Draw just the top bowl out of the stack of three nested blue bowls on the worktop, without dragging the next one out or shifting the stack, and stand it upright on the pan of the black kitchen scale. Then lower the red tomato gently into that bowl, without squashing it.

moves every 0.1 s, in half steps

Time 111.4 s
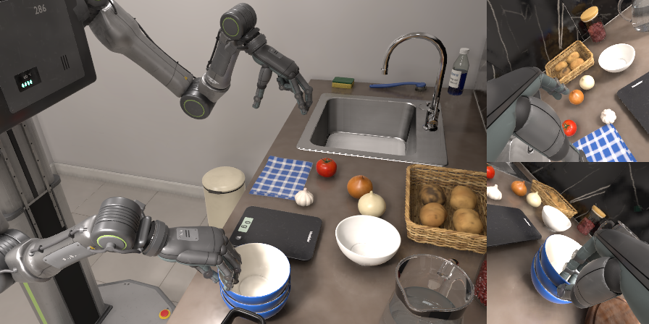C532 R480658395526597505595474516003t518545648i525566650m505566650r485571644l467568630e366647401 L520615502500600500406500535114t518513647i528376648m508376649r488452579l474454571e459625551

Ri500496500m500494500
Rt501515494i499491496m500496497r500499500l500495500
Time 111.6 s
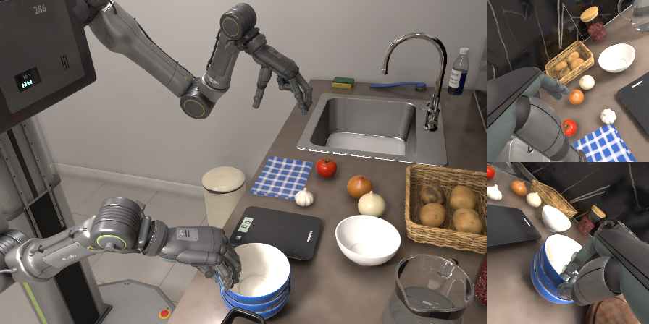C532 R480658395526597505595474516001t518546649i525565651m505564650r485571644l467565630e366647401 L520614502500600500406500535114t518513647i528376648m508376649r488452579l474454571e459625551

Rt503529486i499484492m500493495r500497499
Rt505539479i498479489m501491493r500496499
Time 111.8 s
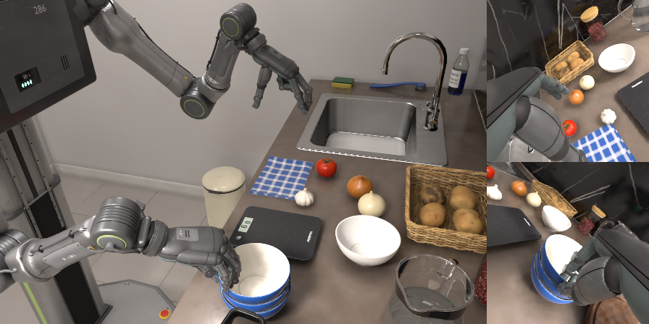C532 R480658394526597505595474516000t518548648i525564650m505564649r485571644l467562630e366647401 L520615502500600500406500535114t518513647i528376648m508376649r488452579l474454571e459625551

Rt505536481
Rt504537481i496478490m501489495l500499500
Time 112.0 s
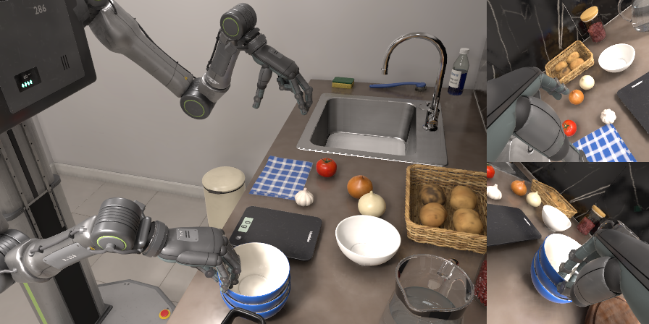C532 R480658394526597504595474516000t521548648i532562649m506564648r485570644l467562630e366647401 L520615502500600500406500535114t518513647i528376648m508376649r488452579l474454571e459625551

Rm500491496r500496499
hold
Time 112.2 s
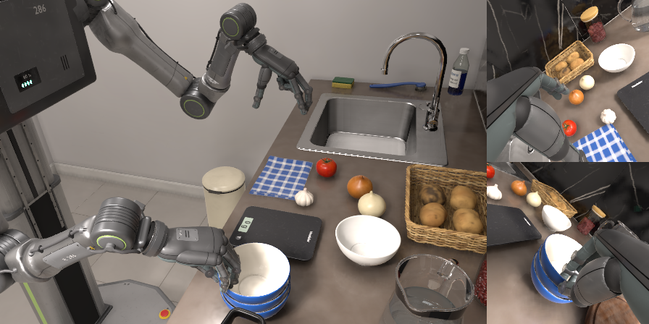C532 R480658394526597504595474516000t518549647i525564649m506564648r485570644l467561630e366647401 L520614502500600500406500535114t518513647i528376648m508376649r488452579l474454571e459625551

hold
R496488498501500489500 L504504502t500498501i500504501m500502500
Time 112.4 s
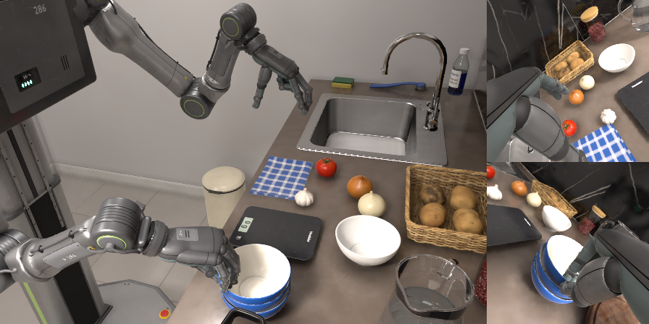C532 R480658395526597505595474516000t516549647i519564649m505564648r485569644l467561630e366647401 L520614502500600500406500535114t518513647i528376648m508376649r488452579l474454571e459625551

R493478498503500479500 L511512506t500495501i500508501m500505500
R492468499506500468500 L525528516500498500500t500492501i500510500m500508500
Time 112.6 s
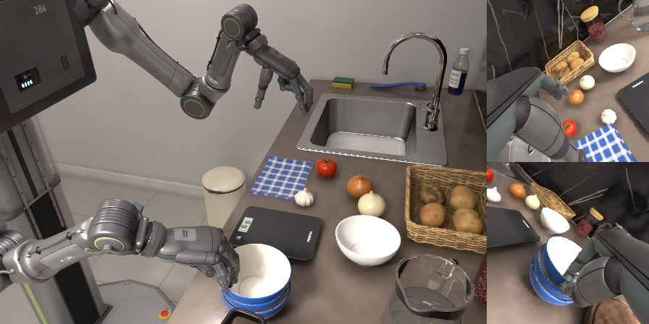C532 R480657394530595505594469516000t516549647i519564649m505564648r485569644l467561630e364648401 L521615502500600500406500535114t518511647i528380649m508377649r488452579l474454571e459625551

R493458501506500465500i504477490r501496499 L537540524t500490501i500510500m500510500
R497438508505498472500 L551556530t500490500i500509499m500511500
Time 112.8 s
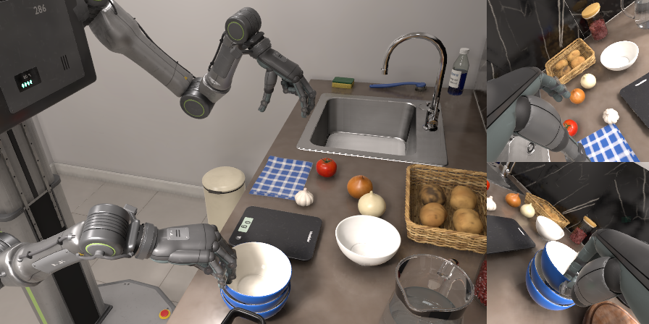C532 R479654394539592507590460515000t516550647i520565649m505564649r485569644l467561630e360648400 L524619504499600500406499534103t518506648i528387649m508383649r488452579l474454571e458626554

R507420523502494485500 L562564534499496499500t500493500i500504500m500510500
R526422554500484494500 L567572537i500504500m500505500
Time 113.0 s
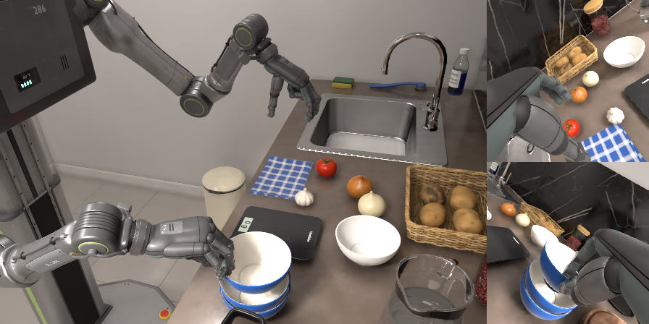C532 R479650395544589508588455516000t517550647i522565650m505564649r485569645l467561630e359648399 L528622506499600500406499534092t518500650i528392649m508389649r488452579l474454571e458626557

R543444585500476497500 L570574540499494499500t500499498m500503500
R554472610501468499500 L570574540500494497500
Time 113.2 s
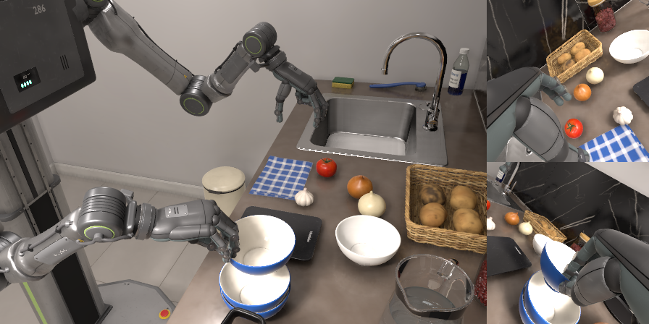C532 R483642402544589511586454522000t517550647i522565650m505564649r486569645l467561630e365647401 L535630509499600500405499532088t518499648i528393649m507392649r488452579l474454571e457626560

R558490620501464499500 L570574540500494497500
R559498621501462499500 L567574540500494497500t500494501i500503500m500504500r500500499l501499499
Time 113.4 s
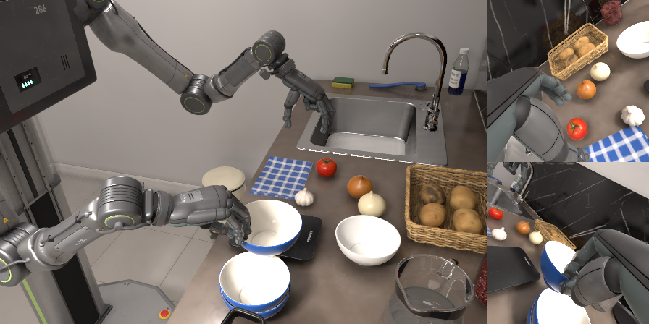C532 R488642412543589515584455530000t517550647i522565650m505564649r486569645l467561630e373647407 L542637513499600500405499531086t518497648i528394649m507393649r488452579l474454571e457626563

R558502620500460497500 L566574538t500498500i501500500m500501500r501500500
R557516615501460499500t506535482i501475489m500489495r500494498 L563576535500496497500i500499500r500500501
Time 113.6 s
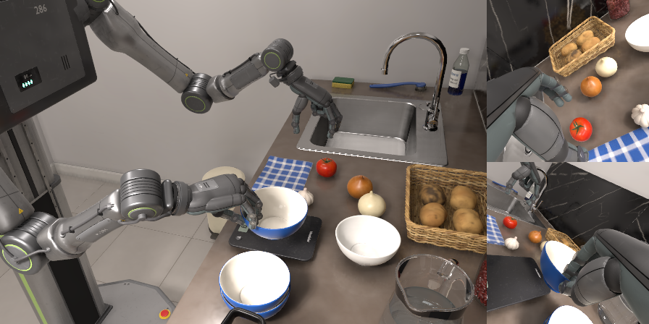C532 R494642422541589520580455540000t517550647i522565650m505564649r486569645l467561630e380645413 L548643516499600500404499529081t518494648i528395649m507395649r488452578l475453571e457626564

R553534608501462499500 L560576532500496497500m500498500r500500501
R540564585501468499500 L549574526500496497500l500500501
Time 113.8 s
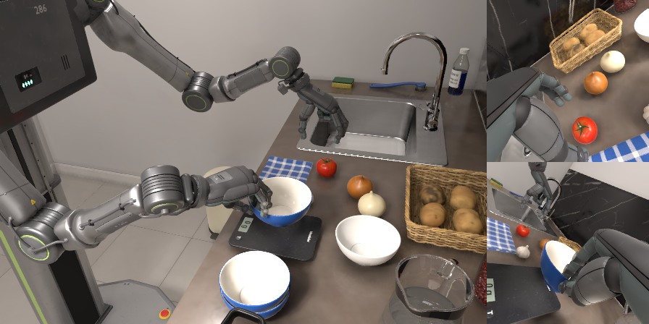C532 R499644432538589525575455549000t517549647i523565650m504564649r485568645l467561630e386643418 L553650519499600500404499528083t518495648i528394649m507394649r488452579l475453570e458625565

R526582557501474499500 L537570521500496497500
R511578528 L521554511
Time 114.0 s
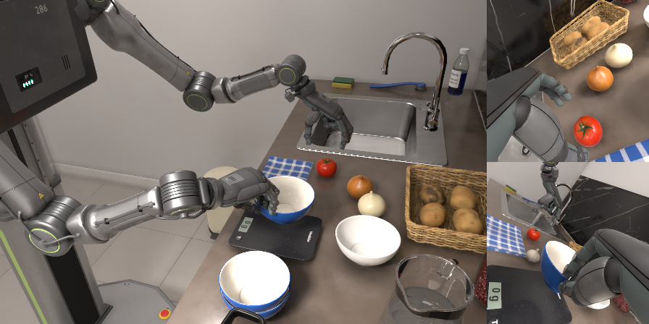C532 R502651439535589528570455555000t517549647i523565650m504564649r485568645l467561630e388642421 L558657521499600500404499527084t518495648i528393649m507393649r488452579l475453571e458625565

R499558508 L507538505
R494532500 L499518499
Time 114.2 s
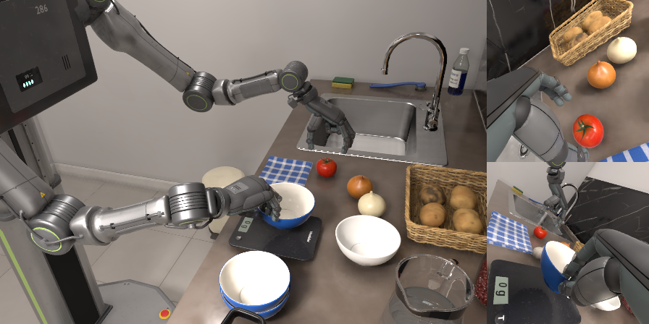C532 R503657440534589529569455557000t517549647i523565650m504564649r485568645l467561630e388642422 L559661522500600500404500527084t518495648i528393649m507393649r488452579l475453571e458625565

hold
R497500500500500497500
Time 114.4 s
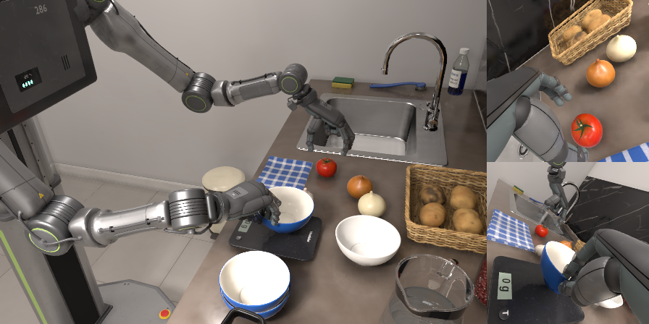C532 R502659440535589529569455557000t517549647i523565650m504564649r485568645l467561630e388642422 L559662522500600500404500527084t518495648i528393649m507393649r488452579l475453571e457626564

hold
hold
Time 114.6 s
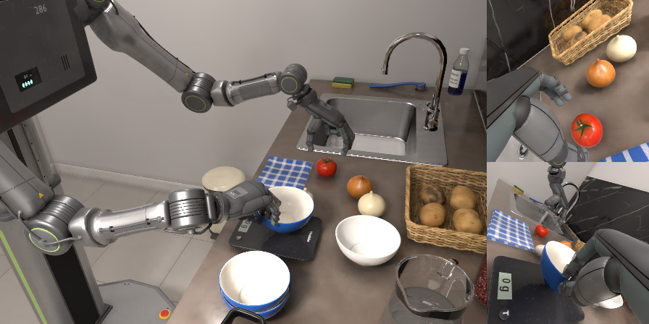C532 R502659440535589529569455557000t517549647i523565650m504564649r485568645l467561630e388642422 L559662522500600500404500527084t518495648i528393649m507393649r488452579l475453571e457626564

hold
R496496498503500497500
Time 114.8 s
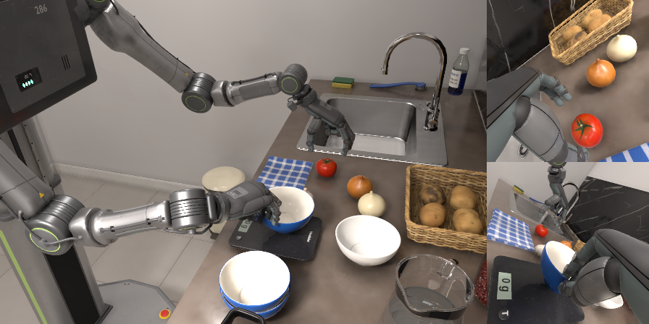C532 R503660440535589529569455557000t517549647i523565650m504564649r485568645l467561630e388642422 L559662522500600500404500527084t518495648i528393649m507393649r488452579l475453571e457626564

L496494498
L495492497
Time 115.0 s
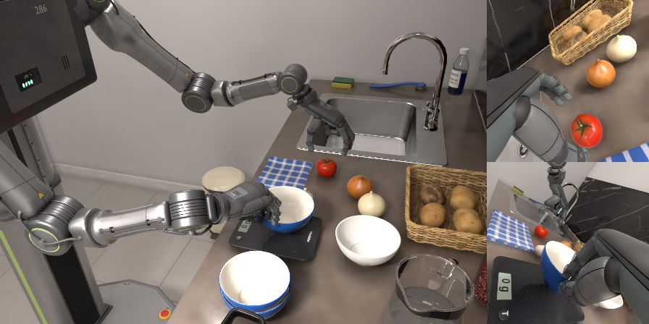C532 R502659440535589529568454557000t517549647i523565650m504564649r485568645l467561630e388643422 L559662522500600500404500527084t518495648i528393649m507393649r488452579l475453571e457626564

R496496498
hold
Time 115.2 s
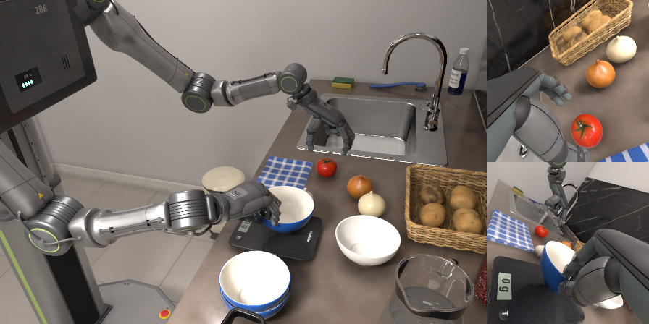C532 R502660440535589530568454557000t517549647i523565650m504564649r485568645l467561630e387643422 L559662522500600500404500527084t518495648i528393649m507393649r488452579l475453571e457626564

L496496498
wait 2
R496502498 L497506500t500499500
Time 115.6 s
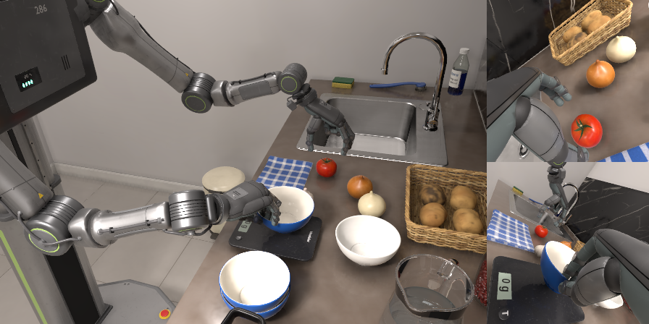C532 R502660440535589530568454557000t517549647i523565650m504564649r485568645l467561630e387643422 L559662522500600500404500527084t518495648i528393649m507393649r488452579l475453571e457626564

R496508498t505535482m501491495r500494497 L497516500t500491500i500504500m500504500r500500499l500500499
R496518498 L497536500t500498500i500502500m500501500
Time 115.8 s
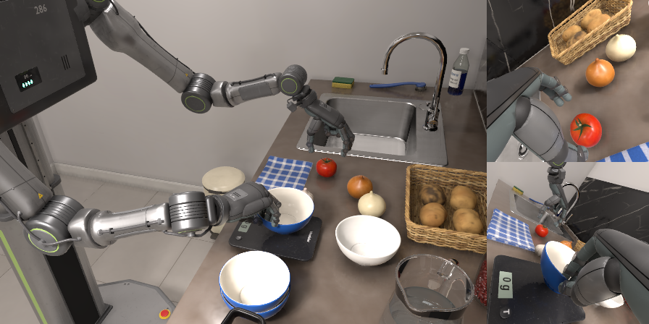C532 R502661440535589530568454557000t517549647i523565650m504563649r485568645l467561630e387643422 L559664522500600500404500527078t518491648i528395649m507395649r488452579l475453571e457626564

R497522500 L496550498t500494500i500503500m500503500
R497520500 L496554498t499502500m500501500
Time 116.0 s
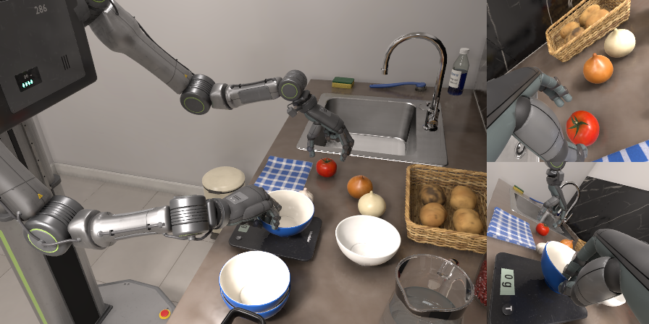C532 R502663440535589530568454556000t517549647i523565650m504563649r484568644l467561630e387643422 L559668522500600500404500527076t518490648i528396649m507396649r488452578l475453570e456627564

R497516500 L496550498m500501500l500500501
R496510498 L497536500
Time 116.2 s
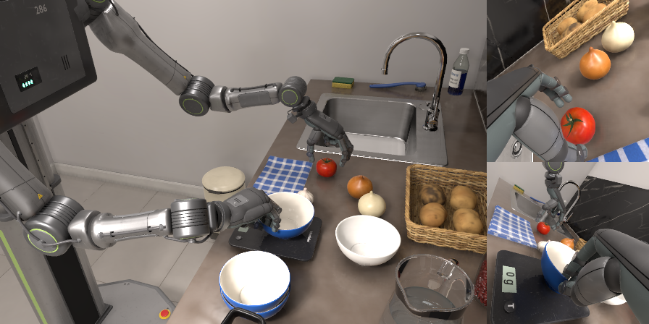C532 R503665440535589530568454556000t517549647i523565650m504563649r484568644l467561630e387643422 L559673522500600500404500527077t518491648i528397649m507396649r488452578l474453571e455628563

R496508498 L497526500t500501500
R496502498500500497500 L496514501
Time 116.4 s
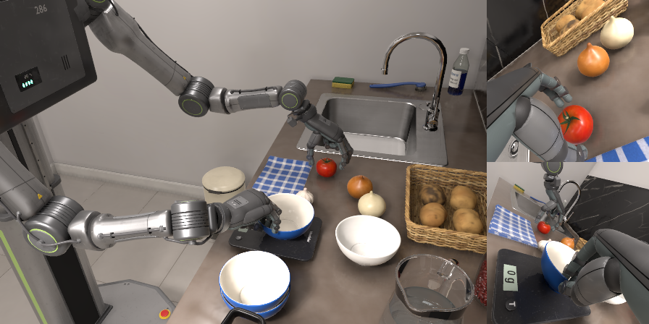C532 R502665440535589530568454556000t517549647i523565650m504563649r484568644l467561630e386643422 L559675522500600500404500527077t518492648i528397649m507396649r488452578l474453571e455628562

hold
hold
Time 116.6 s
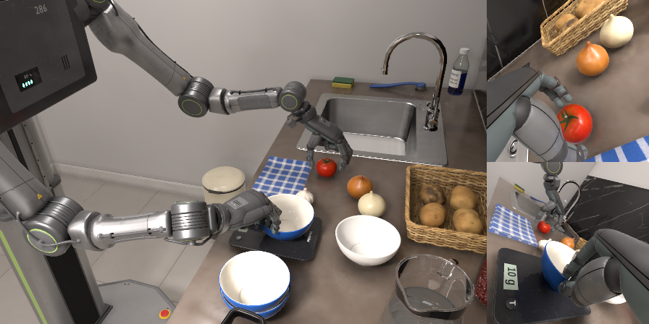C532 R502666440536589529568454557000t517549647i523565650m504563649r484568644l467561630e386643422 L559676522500600500404500527077t518492648i528397649m507396649r488452578l474453571e455628562

hold
hold
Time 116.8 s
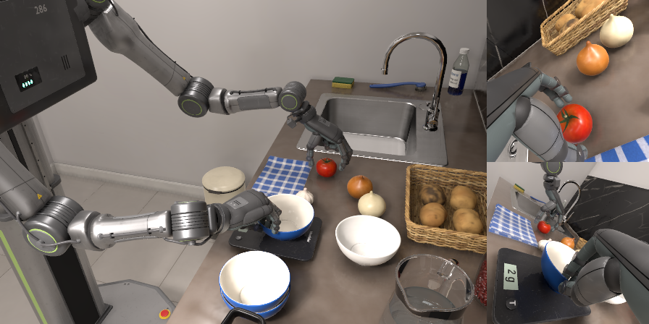C532 R502666440536589529568454557000t517549647i523565650m504563649r484568644l467561630e386643422 L559676522500600500404500527077t518492648i528397649m507396649r488452578l474453571e455629562

hold
Rt504534483i500475488r501495498
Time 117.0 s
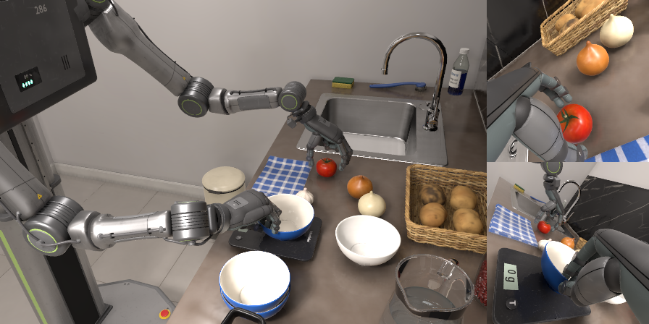C532 R502666440536589529568454557000t517549647i523565650m504563649r484568644l467561630e386643422 L559676522500600500404500527077t518492648i528397649m507396649r488452578l474453571e455629562

R496496498
hold
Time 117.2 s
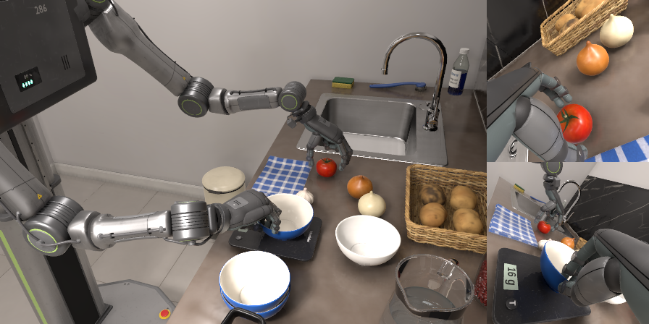C532 R502666440536589529568454557000t518549648i525564650m504563649r485568644l467561630e386643422 L559676522500600500404500527077t518492648i528397649m507396649r488452578l474453571e455629562

Ri498477489
hold
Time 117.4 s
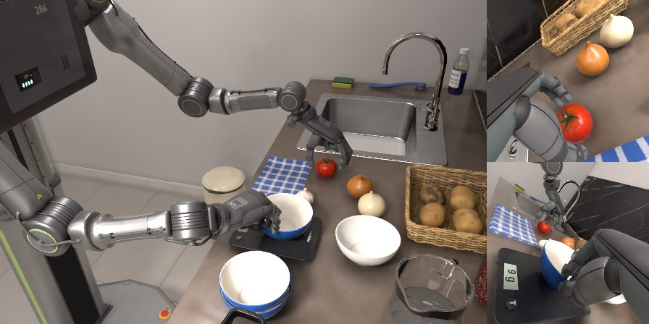C532 R502666440536589529568454557000t518549648i526564650m504563649r485568644l467561630e386643422 L559676522500600500404500527077t518492648i528397649m507396649r488452578l474453571e454629562

hold
R496498498500500500500t501518493i498489496m501496498r500497499 Lt500496500i500504500m500503500
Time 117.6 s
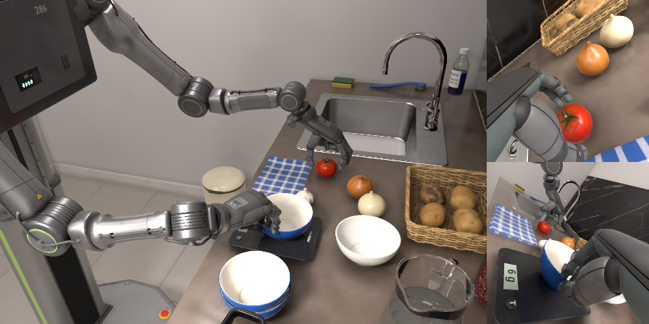C532 R502666440536589529568454557000t518549648i526564650m504563649r485568644l467561630e386643422 L559676522500600500404500527077t518492648i528397649m507396649r488452578l474453571e455629562

Rt499500500i499500500m500499500r500499500 Lt500493500i500507500m500507500
Rt500499500i500501500m500501500r500501500l500501500 Lt500490500i500510500m500510500
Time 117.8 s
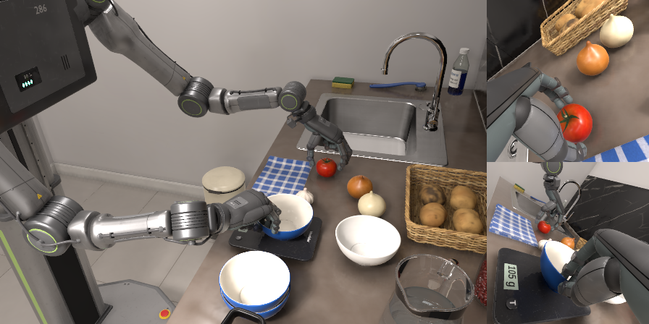C532 R502666440536589529568454557000t518547648i525566650m504564650r485568645l467561630e386643422 L558676522500600500404500527068t518487648i528402649m507401649r488452578l474453571e455628562

Lt500499500i500501500m500502500
Rt501500500i500500499m500501500r500502500l500502500 Lt500496500i500502500m500502500r500500499l501500498
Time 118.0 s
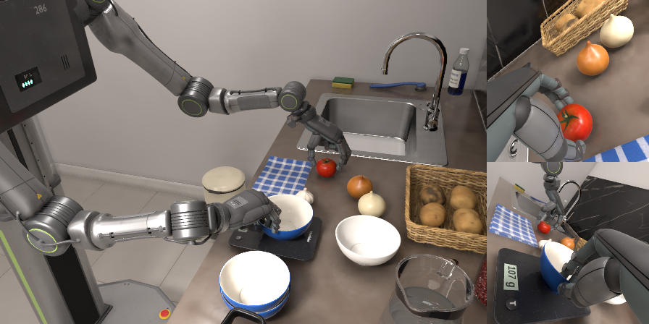C532 R502666440536589529568454557001t518547648i526567650m504565650r485569645l467561630e386643422 L559676522500600500404500527064t518485648i528403649m507404649r488452578l474453571e455628562

Rt501499500i500501500m500501500l500502500 Lt500495500i500503500m500501500r500500496l501500497
Rt501495499i500505499m500505499r500505500l500506500
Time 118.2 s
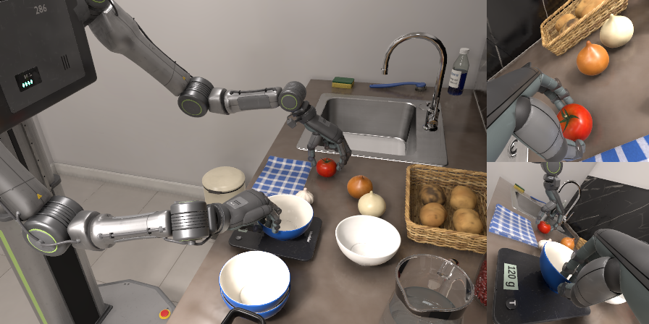C532 R502666440536589529568454557003t518547648i526568650m504566650r485571645l467563630e386643422 L559676522500600500404500527062t518484648i528404649m507404649r488452576l475453569e455628562

Rt500490500i500508499m500509499r501506499l500510500 Lt500495500m500502500r500500496l500500497
Rt500487500i499510499m500511499r500511499l500513500 Lt501494500i500504500m500502500r500500497l500500497
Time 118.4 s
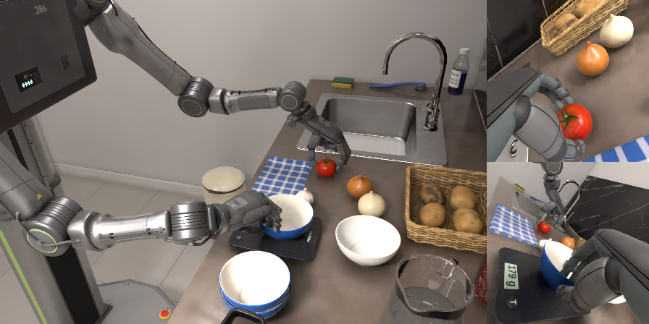C532 R502666440536589529568454557014t518541647i526572649m504572649r485575644l467569630e386643422 L558676522500600500404500527061t517484648i528405649m507405649r488452574l475453567e455628562

Rt499493501i499505500m500506501r500507500 Lr500499497
Rm500502500r500503501l500507500 Lm500503499l500499497
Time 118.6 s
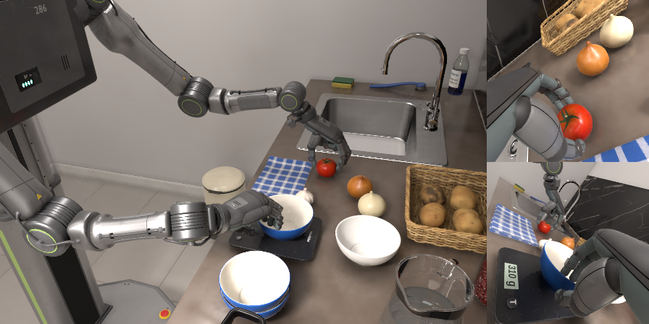C532 R502666440536589529568454557024t518535648i525577649m504576649r485581644l467576630e386643422 L558676522500600500404500527061t518483648i528405649m507405649r488452572l475453566e455628562

Rt500501500r500498501 Lr500499498
Ri500499500r500497500 Lr499499498
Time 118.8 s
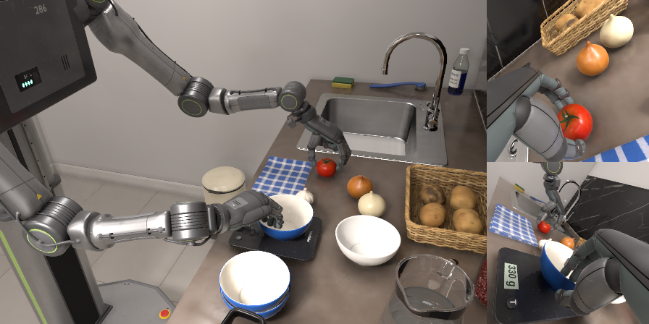C532 R502666440536589529568454557022t518536648i525576649m504575649r485579645l467578630e386643422 L559676522500600500404500527061t518484648i528405649m507405649r488451571l474452564e455628562

Rr500497500 Lt500494499
Rr500497500
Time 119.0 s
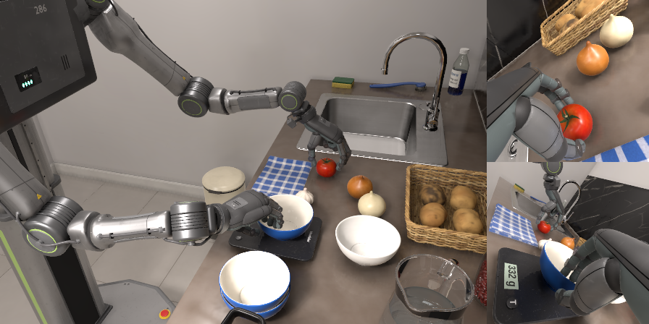C532 R502666440536589529568454557021t518536648i525575649m504575649r485578645l467578630e386643422 L559676522500600500404500527061t518484648i528405649m507405649r488451570l474452564e455628562

hold
Lr500499500
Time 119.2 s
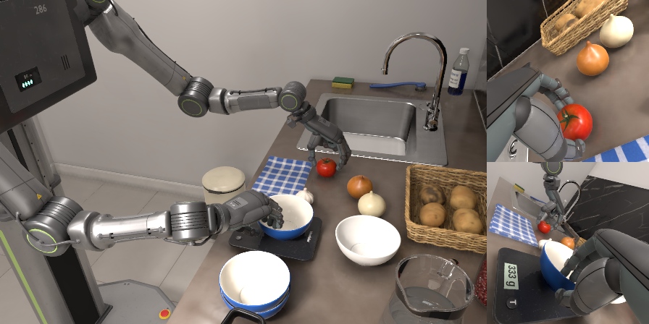C532 R502666440536589529568454557021t518536648i525575649m504575649r485576645l467578630e386643422 L559676522500600500404500527060t518483648i528405649m507405649r488451570l474452564e455628562

hold
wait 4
R495486497 L497484500
